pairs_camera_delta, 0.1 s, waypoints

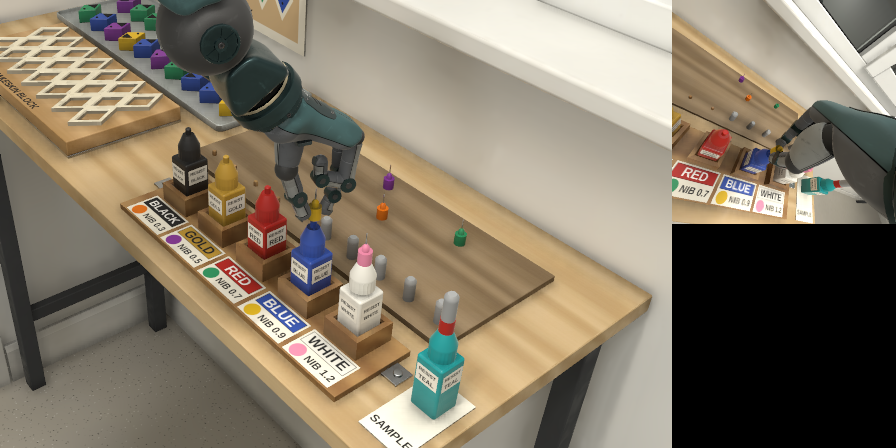R -19 -19 845, -6 81 58, 90 -21 39, 3, tips 15 34 125, 16 58 126, 6 45 64. Camera 606, 6 -81 -58

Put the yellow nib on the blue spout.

position x=+1 y=+6 z=+6 rotation rx=-0.2 ry=-0.2 rz=-0.2 grip=-3 thumb thumb_x=+1 thumb_y=+8 thumb_z=-2 index index_x=+1 index_y=-8 index_z=-2 middle middle_x=+0 middle_y=+0 middle_z=+0
